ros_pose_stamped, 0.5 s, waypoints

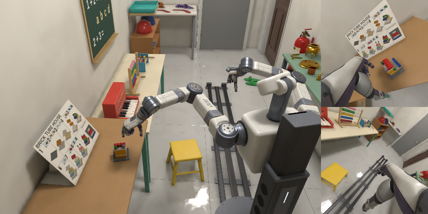R 564 -26 234, 0 0 -100, 100 0 0, 96, tips 15 -12 123, 21 106 124, 4 106 125, -13 107 122, -28 104 102. L 255 672 188, 0 2 -100, -9 -100 -2, 55, tips 15 1 124, 15 -94 125, 6 -43 74, -10 -40 65, -22 -39 59. Base. Camera -811 693 1076, 82 -14 -56, -18 -98 -2
right_pose: {position: {x: 0.5637, y: -0.0259, z: 0.2342}, orientation: {x: -0.707, y: -0.707, z: 0.000, w: 0.000}}
right_gripper: {position: 0.0960}
right_thumb: {thumb_x: 0.0149, thumb_y: -0.0120, thumb_z: 0.1231}
right_index: {index_x: 0.0211, index_y: 0.1056, index_z: 0.1242}
right_middle: {middle_x: 0.0039, middle_y: 0.1063, middle_z: 0.1253}
right_ring: {ring_x: -0.0125, ring_y: 0.1067, ring_z: 0.1216}
right_little: {little_x: -0.0281, little_y: 0.1044, little_z: 0.1022}
left_pose: {position: {x: 0.2555, y: 0.6724, z: 0.1880}, orientation: {x: -0.999, y: 0.047, z: 0.002, w: 0.012}}
left_gripper: {position: 0.0547}
left_thumb: {thumb_x: 0.0150, thumb_y: 0.0009, thumb_z: 0.1245}
left_index: {index_x: 0.0151, index_y: -0.0943, index_z: 0.1254}
left_middle: {middle_x: 0.0061, middle_y: -0.0432, middle_z: 0.0740}
left_ring: {ring_x: -0.0099, ring_y: -0.0400, ring_z: 0.0652}
left_little: {little_x: -0.0217, little_y: -0.0392, little_z: 0.0594}
base: {forward: 0.0000, left: 0.0000, turn_left: 0.000}

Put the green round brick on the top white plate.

right_pose: {position: {x: 0.5636, y: -0.0257, z: 0.2341}, orientation: {x: -0.707, y: -0.707, z: 0.000, w: 0.000}}
left_pose: {position: {x: 0.2486, y: 0.6487, z: 0.1924}, orientation: {x: -0.999, y: 0.048, z: 0.003, w: 0.009}}
left_gripper: {position: 0.0541}
left_thumb: {thumb_x: 0.0151, thumb_y: 0.0001, thumb_z: 0.1248}
left_index: {index_x: 0.0152, index_y: -0.0945, index_z: 0.1254}
left_middle: {middle_x: 0.0061, middle_y: -0.0433, middle_z: 0.0741}
left_ring: {ring_x: -0.0099, ring_y: -0.0400, ring_z: 0.0662}
left_little: {little_x: -0.0209, little_y: -0.0393, little_z: 0.0590}
base: {forward: 0.0002, left: -0.0001, turn_left: 0.000}
